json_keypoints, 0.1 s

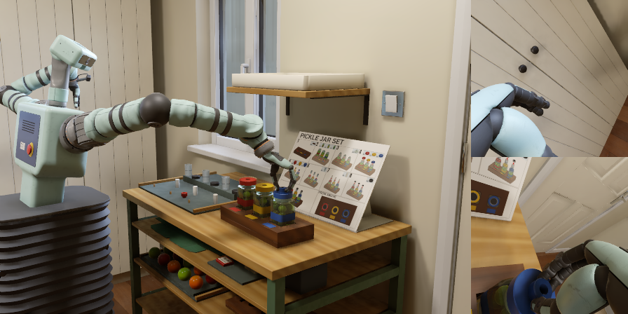R 478 -686 159, 0 0 -100, 51 -86 0, 15, tips 11 27 104, 20 55 105, 6 53 104. L 305 468 346, 0 -1 -100, -41 -91 1, 81, tips 13 10 103, 18 -89 104, 3 -90 105. Base. Camera -505 -1668 525, 62 76 -19, 77 -63 -1
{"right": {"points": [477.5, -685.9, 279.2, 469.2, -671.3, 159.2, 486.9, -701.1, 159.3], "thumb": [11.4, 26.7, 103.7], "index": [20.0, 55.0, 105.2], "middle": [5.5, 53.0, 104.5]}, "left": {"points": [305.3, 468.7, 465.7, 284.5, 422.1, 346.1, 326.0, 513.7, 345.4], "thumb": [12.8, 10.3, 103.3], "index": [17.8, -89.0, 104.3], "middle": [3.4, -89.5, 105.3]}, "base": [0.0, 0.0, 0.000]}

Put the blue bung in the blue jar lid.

{"right": {"points": [478.3, -686.0, 276.4, 472.8, -676.6, 156.4, 484.0, -695.6, 156.4], "thumb": [12.4, 31.5, 101.8], "index": [20.1, 52.1, 104.2], "middle": [4.7, 51.0, 103.4]}, "left": {"points": [305.4, 468.3, 466.0, 284.6, 421.7, 346.3, 326.1, 513.3, 345.7]}, "base": [0.0, -0.1, 0.000]}
